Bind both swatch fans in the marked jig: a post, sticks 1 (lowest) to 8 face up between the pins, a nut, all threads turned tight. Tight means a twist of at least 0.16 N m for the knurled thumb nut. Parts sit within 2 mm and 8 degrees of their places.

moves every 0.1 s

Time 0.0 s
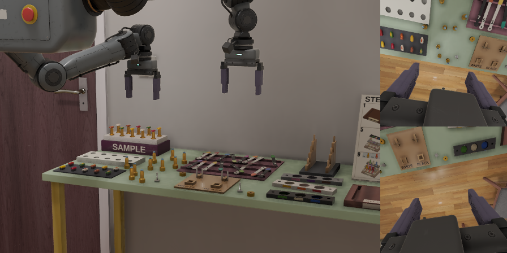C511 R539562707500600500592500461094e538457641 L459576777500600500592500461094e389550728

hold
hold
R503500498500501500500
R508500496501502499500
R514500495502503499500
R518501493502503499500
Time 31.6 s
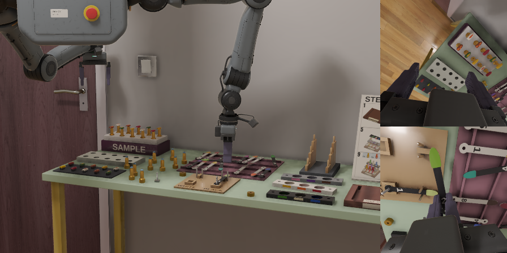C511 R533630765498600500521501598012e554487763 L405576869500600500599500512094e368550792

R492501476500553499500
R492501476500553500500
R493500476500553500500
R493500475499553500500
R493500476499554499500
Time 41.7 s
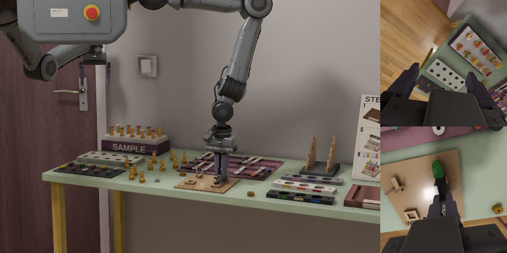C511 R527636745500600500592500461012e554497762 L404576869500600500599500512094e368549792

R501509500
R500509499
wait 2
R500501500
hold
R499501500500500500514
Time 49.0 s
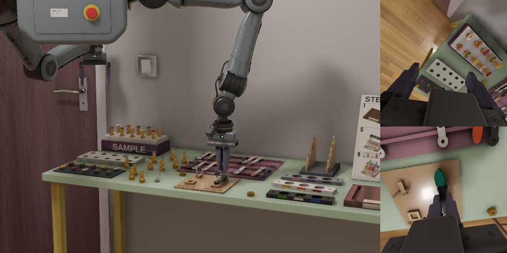C511 R528633749501600499593499462012e554492763 L404576869500600500599500512094e368549792

hold
hold
hold
R500501500
R500503500
R499505500
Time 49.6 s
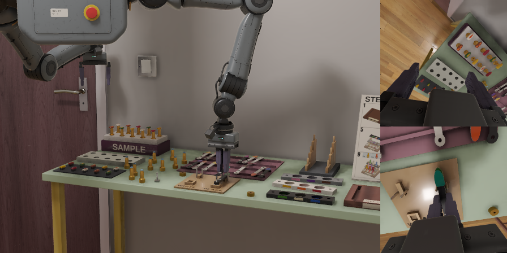C511 R528634748501600499592499461012e554493763 L405576869500600500599500512094e368549792

R499505500
R500506500
R500508500
R500509500
R500508500
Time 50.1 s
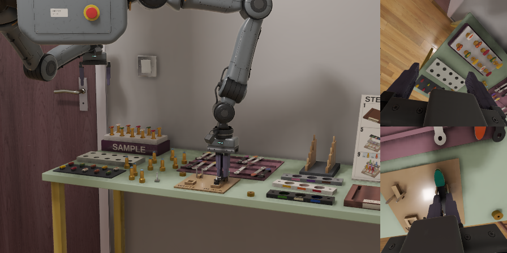C511 R528638748501600499592499461012e554497762 L404576869500600500599500512094e368549792

hold
R500501500
hold
hold
R500500500500500500515
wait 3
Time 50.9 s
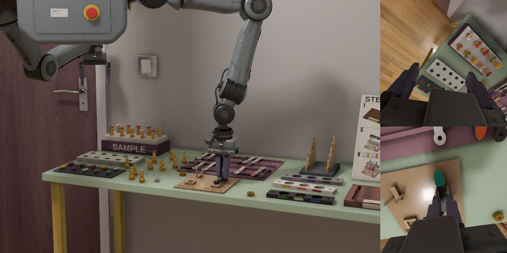C511 R528638748501600499592499461022e554498762 L405576869500600500599500512094e368549792

hold
hold
R500494500
R500483500
R501480509
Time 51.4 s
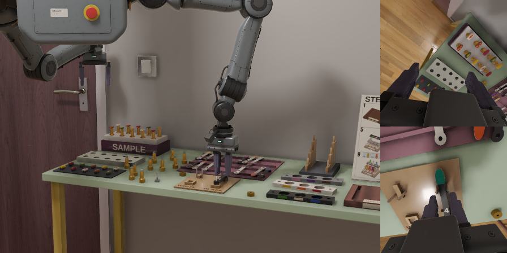C511 R528635748501600499592499461027e554495763 L404576869500600500599500512094e368549792

R502485525
R502491540
R503496548
R503499551
R503500551
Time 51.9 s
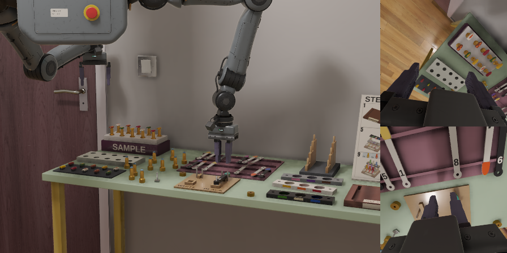C511 R530630770501600499592499461027e554489765 L405576869500600500599500512094e368550792

R503500551
R503500551
R503500552
R503500552
R503500552
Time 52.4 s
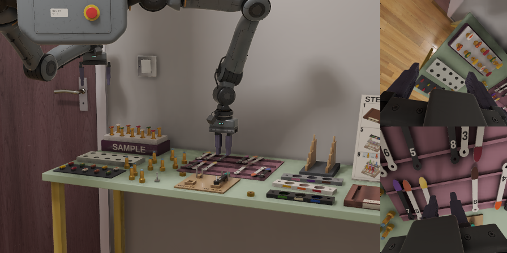C511 R531630799501600499592499461027e553496768 L405576870500600500599500512094e368549792

R503500552501500500500
R503501551e493520516
R503503551
R502508542500500500500
R501517522
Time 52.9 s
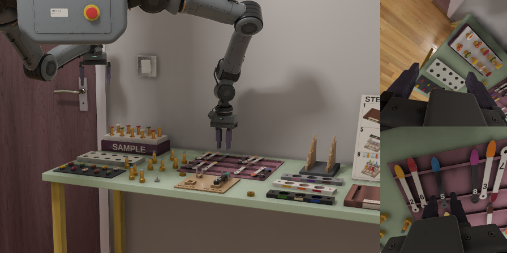C511 R533631824500600500592500461027e548508777 L405576870500600500599500512094e368549792

R501516508
R500508502
hold
hold
hold
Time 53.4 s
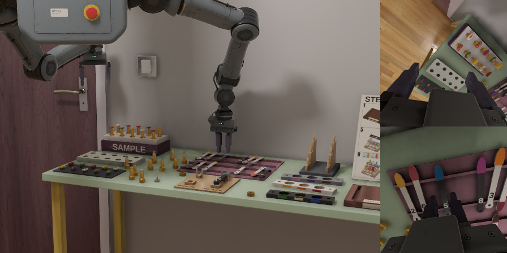C511 R533636828500600500592500461027e547513779 L404576869500600500599500512094e368549792

R500506500
R500511501
R500512501
R500510501
R500506500
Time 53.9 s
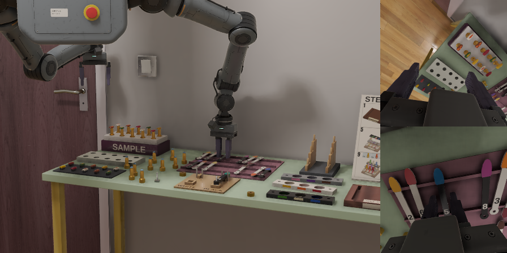C511 R533641829500600500592500461027e545516780 L405576870500600500599500512094e368549792

hold
hold
hold
R500500500500500500482
hold
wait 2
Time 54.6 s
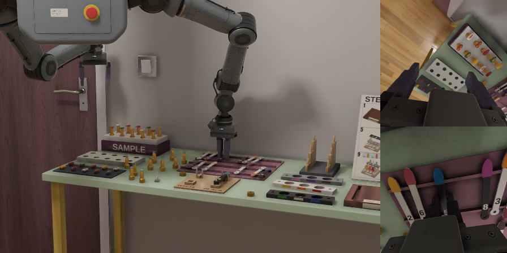C511 R533642828500600500592500461012e545516780 L404576870500600500599500512094e368549792

hold
hold
R500498500
R500489500500500500496
R500479498
R500474485
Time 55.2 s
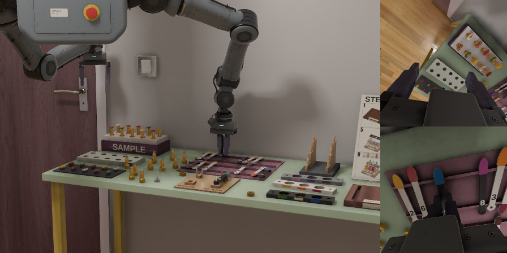C511 R533638828500600500592500461012e546513779 L404576869500600500599500512094e368549792

R499475469
R497485456
R496496451
R496500449
R497500448
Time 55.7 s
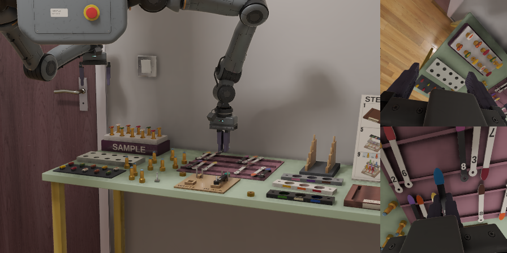C511 R532630805500600500592500461012e553498769 L404576869500600500599500512094e368549792

R497500448
R496501449
R497501449
R497500449
R497500448
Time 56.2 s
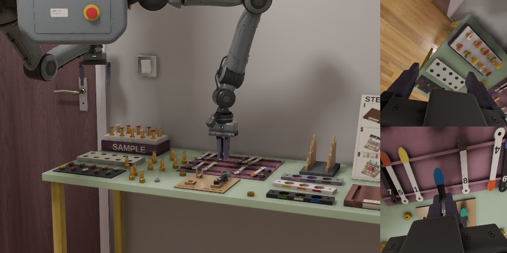C511 R530630776500600500592500461012e554489765 L405576869500600500599500512094e368549792

R497500449
R497500449
R497501451
R497506463
R498510478
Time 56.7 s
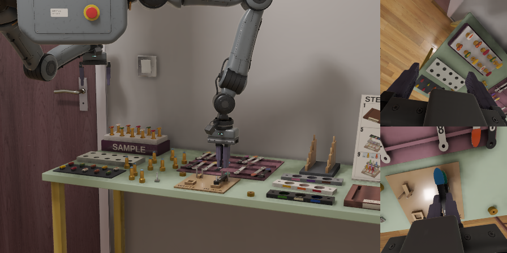C511 R528631750500600500592500461012e554491763 L405576869500600500599500512094e368549792

R499508491
R500503498
hold
hold
R500501500
R500503500
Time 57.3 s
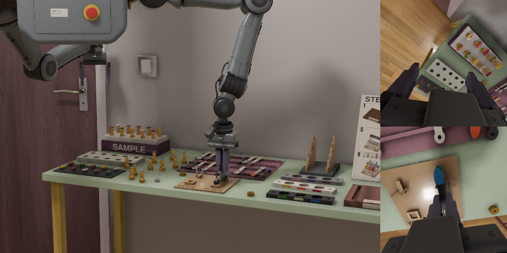C511 R528633747500600500592500461012e554493763 L405576870500600500599500512094e368549792

R500504500
R500506500
R500509501
R500511501
R500507500
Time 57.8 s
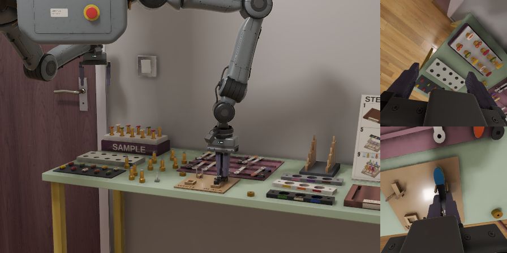C511 R528637747500600500592500461012e554497762 L404576870500600500599500512094e368549792

hold
R500501500500500499500
hold
hold
R499500500500500500510
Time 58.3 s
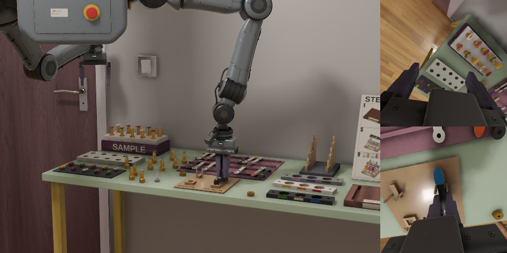C511 R528638747501600500592499461012e554498762 L405576870500600500599500512094e368549792

R499500500500500500509
hold
hold
R500499500
R500490500
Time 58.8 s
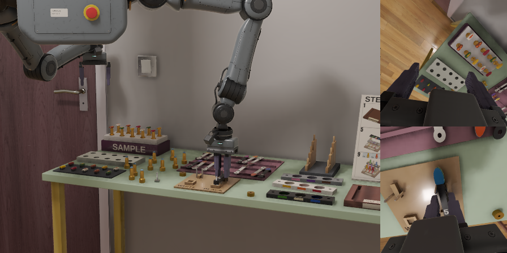C511 R528637747501600500592499461021e554498762 L404576869500600500599500512094e368549792

R503482501500500501500
R515483508501500503500
R527488516502500504500
R537494523502500505500
R542498526502500506500
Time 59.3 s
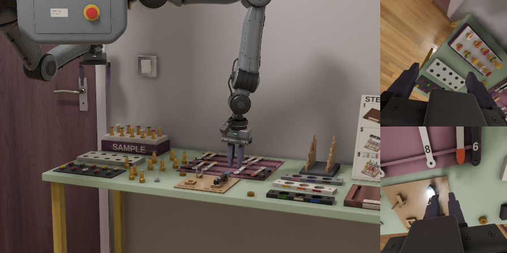C511 R541631755494600502592506461021e554487763 L404576870500600500599500512094e368549792

R544499526503500507500
R544500526503500507500
R544502526503500506500
R540506525503500506500
R526514517502500505500
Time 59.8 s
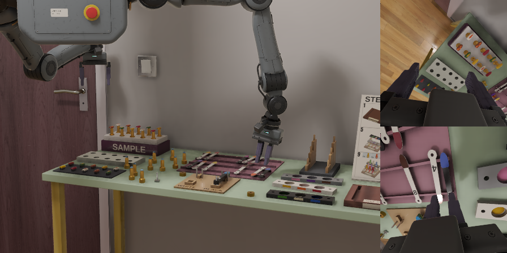C511 R565632769482598508590520462021e554489764 L405576870500600500599500512094e368549792

R512519508501500503500
R503513502501500502500
R500504500
hold
R500500500
R500501500
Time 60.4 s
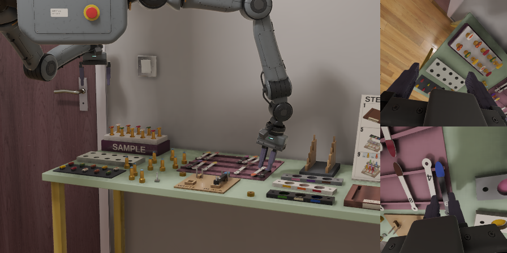C511 R566637770479597509590523462021e554496763 L404576870500600500599500512094e368549792

R500505500
R500509500
R499511499
R500510499
R501506500
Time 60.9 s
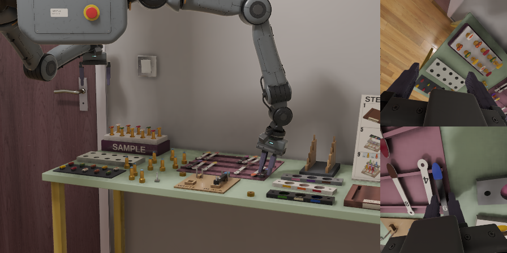C511 R566641770479597509590523462021e553501763 L404576869500600500599500512094e368549792

R502502500500500499500
R503500499498500494500
R503499499495500488500
R502499500494500486500
R501499500495500488500
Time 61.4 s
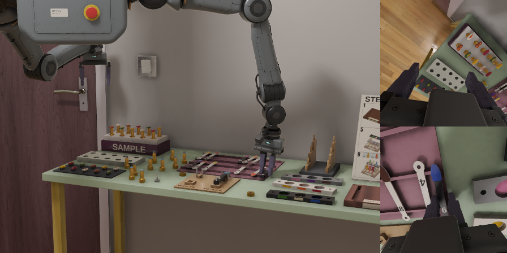C511 R567642770494600503592507461021e553498764 L405576870500600500599500512094e368549792

R501500499497500493500
hold
R499500500
hold
R500500500500500500488
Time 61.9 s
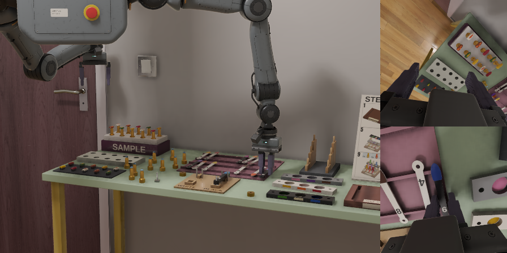C511 R567641770500600500592500461021e553497764 L404576870500600500599500512094e368549792

hold
hold
hold
hold
hold
R500498500
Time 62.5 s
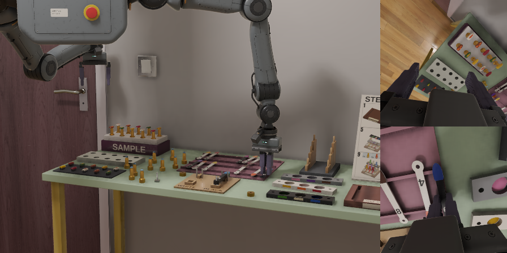C511 R567641769500600500592500461012e553497764 L404576870500600500599500512094e368549792

R500489500500500500496
R498479499
R487474492
R474475484e501472495 Le500500501
R463485478500500500500
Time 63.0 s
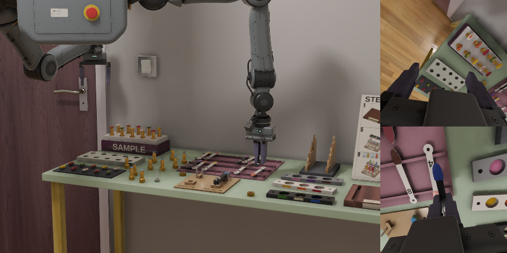C511 R561631766500600500592500461012e554486763 L405576870500600500599500512094e368549792

R457496475
R455501472
R456501473
R456500474
R458501476
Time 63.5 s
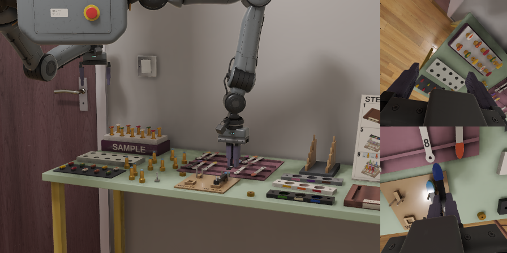C511 R537630751500600500592500461012e554487763 L405576870500600500599500512094e368549792

R469506481499500500500
R481510488
R491507495
hold
hold
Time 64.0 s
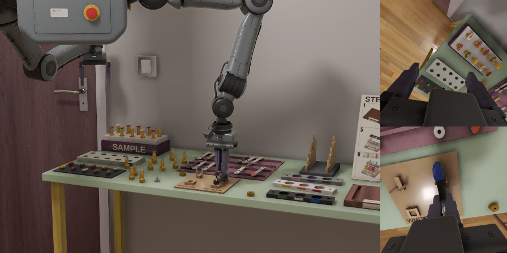C511 R527633746500600499592499461012e554493762 L405576870500600500599500512094e368549792

hold
hold
R501502500
R501503500
R500504500
R499506500501500500500
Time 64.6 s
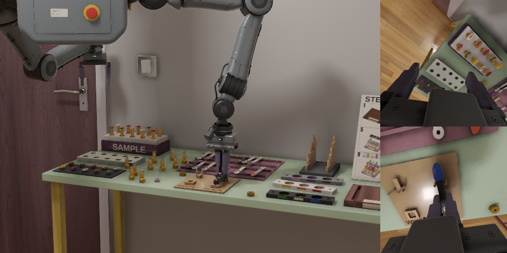C511 R527634746500600499592500461012e554494762 L405576870500600500599500512094e368549792

R499508500
R499512500
R499511501
R499508501502500499500
hold
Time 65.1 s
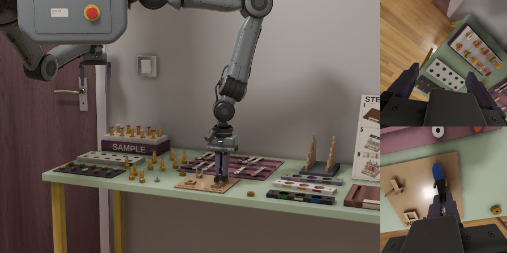C511 R527636746499600498592500461012e554496762 L405576870500600500599500512094e368549792

hold
hold
hold
hold
hold
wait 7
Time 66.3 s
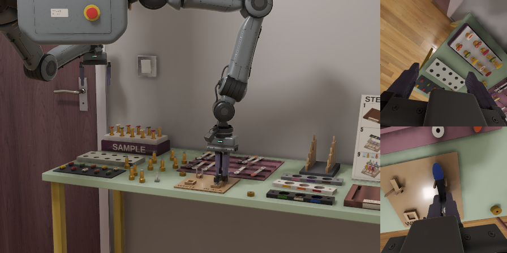C511 R527636746499600499592500461012e554496762 L405576870500600500599500512094e368549792

hold
hold
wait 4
R500502501
R500497501
R500493500
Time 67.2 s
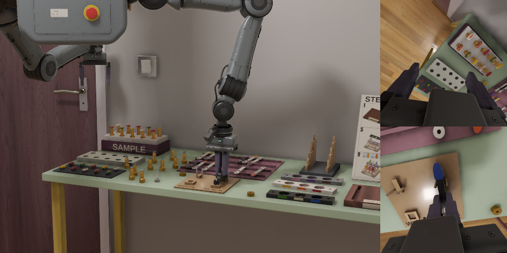C511 R527635746500600500592500461012e554496762 L404576869500600500599500512094e368550792

R500491499
R500494500
hold
hold
R500500500505500496500
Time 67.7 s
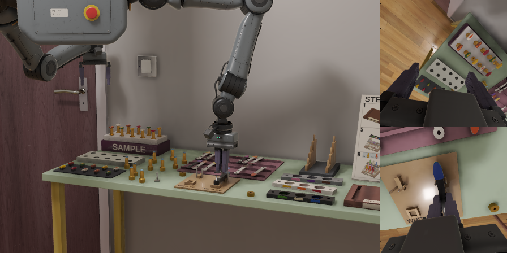C511 R527633746501600501592500461012e554493762 L405576870500600500599500512094e368549792

R499499500509500493500
R499499499507500495500
hold
hold
hold
hold
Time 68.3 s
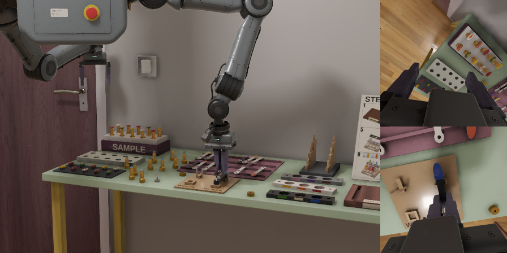C511 R527632746507599509592497461012e554497761 L404576869500600500599500512094e368549792

hold
R500503500
R499505500500500499500
R499506500
R500506500
R501507500
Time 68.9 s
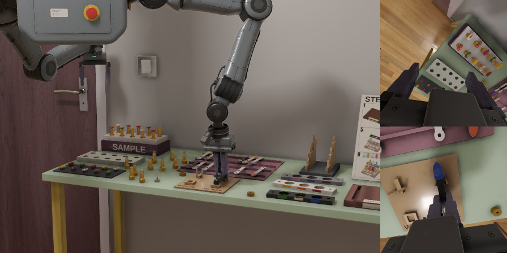C511 R527635746508599509592496461012e554499761 L404576869500600500599500512094e368549792

R500508500
hold
R500502500
R501501500
hold
R500500500500500500510
R500500500500500500509
hold
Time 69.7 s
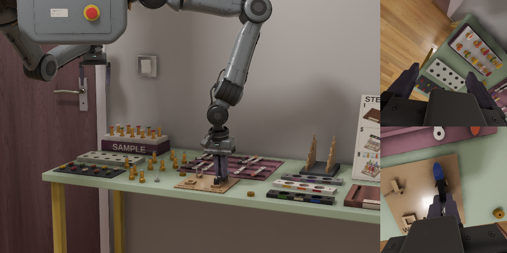C511 R527637746508599509592497461012e553501761 L404576869500600500599500512094e368550792

hold
hold
hold
R500499500
R500492500
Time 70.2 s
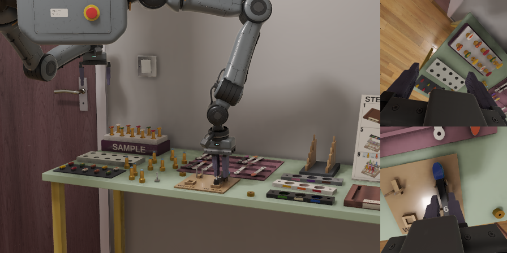C511 R527637746508599509592497461021e553501761 L404576869500600500599500512094e368549792

R499485502
R494485514499500499500
R487489527497501498500
R481495539496501498500
R478499545495501497500
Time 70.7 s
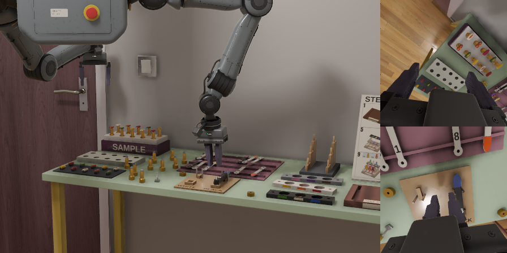C511 R521631759511599504591492460021e554494763 L405576869500600500599500512094e368549792

R476500547495501497500
R476500548496501497500
R477500548495501496500
R477500547495501496500
R478502547495501496500e484537528
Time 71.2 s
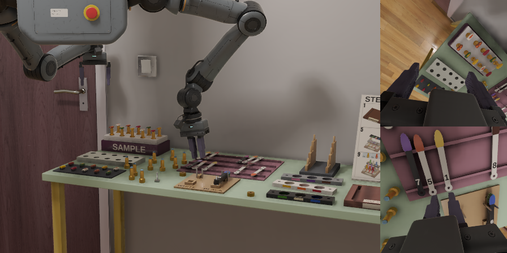C511 R507631786517598496590483459021e551507771 L404576870500600500599500512094e368550792

R480505543495501497500
R486512530496501497500
R493519512497501498500
R498514502498500499500
hold
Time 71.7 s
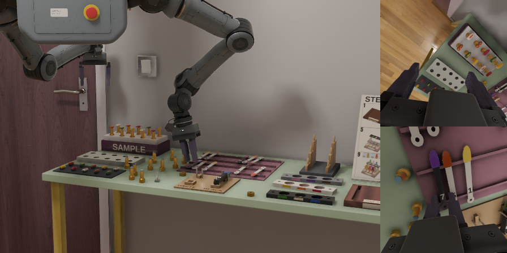C511 R502637797520597490588478459021e542521781 L404576869500600500599500512094e368549792

hold
R500500500
R500501500
R500506500
R501510500
R500511500
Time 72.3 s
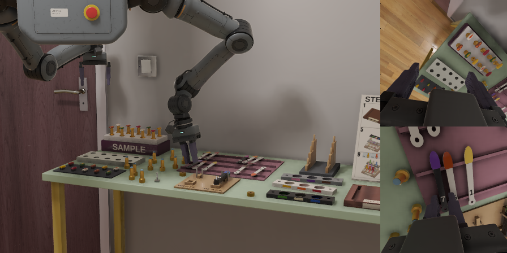C511 R502639797520597490588477459021e542523781 L404576869500600500599500512094e368549792

R499510500
R499506500
R499502501501500501500
R498500501503500506500
R497500501505500511500
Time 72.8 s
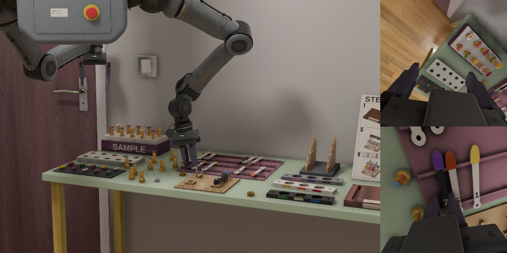C511 R502642798517598492589482459021e542523780 L404576870500600500599500512094e368549792

R498500500506500513500
R498500500506500513500
hold
R498502500501500503500
hold
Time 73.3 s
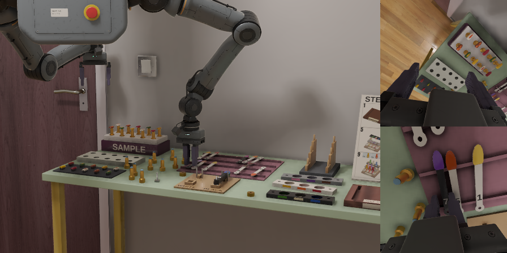C511 R501641798501600500591499458021e547515775 L405576870500600500599500512094e368549792

R499503500
R500501500
R500495500
R499490500
R500489500
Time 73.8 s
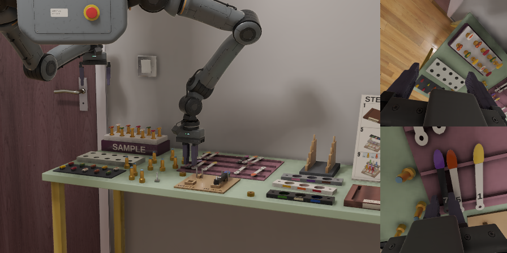C511 R501639798500600500591500458021e548514775 L404576869500600500599500512094e368549792

R500490500
R500494500
R500498500
hold
hold
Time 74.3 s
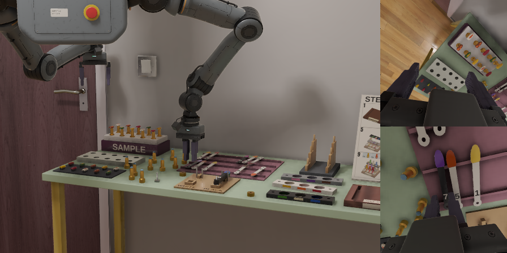C511 R501637798500600500591500458021e548512774 L404576870500600500599500512094e368549792

R501502500497501494500
R502503500494501489500
R500503501494501487500
R501503500495501487500
R501504500497501492500
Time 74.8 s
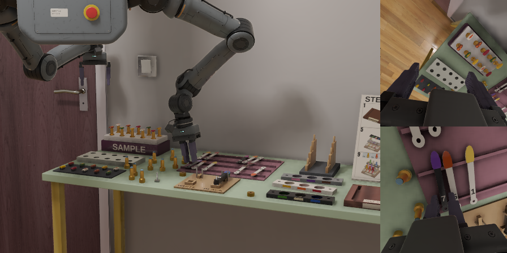C511 R501638798519598491588479457021e543522780 L404576870500600500599500512094e368549792

R501506500
R501508500
R499509500
R498506501
R499502501500500501500
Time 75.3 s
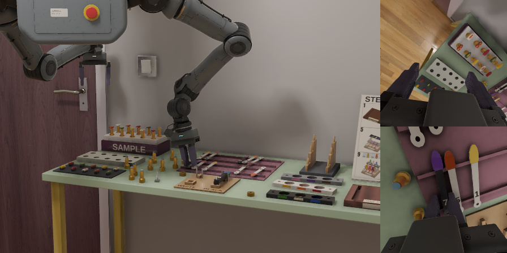C511 R501642798520598490588478457021e540525781 L404576870500600500599500512094e368549792

R498500501502500506500
R498499500505500511500
R499499500506500512500
R498499501506500512500
R498500501504500508500
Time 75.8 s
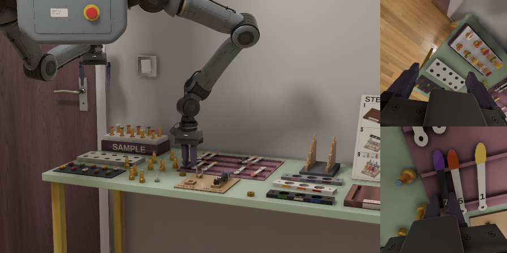C511 R501642798502600499590498456021e546517776 L404576869500600500599500512094e368549792

R500500500502500503500
hold
hold
R500500500500500500488
hold
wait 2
